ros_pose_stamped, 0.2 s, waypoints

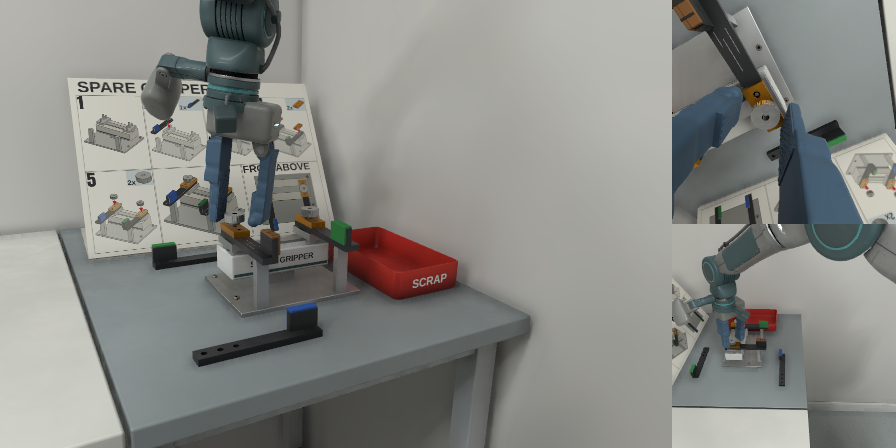R 668 -328 105, 7 10 -99, 56 82 12, 40. Base. Camera -23 -195 280, 89 -38 -26, -39 -92 3
pose: {position: {x: 0.6684, y: -0.3276, z: 0.1047}, orientation: {x: 0.297, y: 0.953, z: 0.057, w: 0.020}}
gripper: {position: 0.0401}
base: {forward: 0.0000, left: 0.0000, turn_left: 0.000}

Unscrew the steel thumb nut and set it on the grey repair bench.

pose: {position: {x: 0.6687, y: -0.3334, z: 0.1041}, orientation: {x: 0.415, y: 0.908, z: 0.056, w: 0.030}}
gripper: {position: 0.0001}
base: {forward: 0.0001, left: 0.0000, turn_left: 0.000}
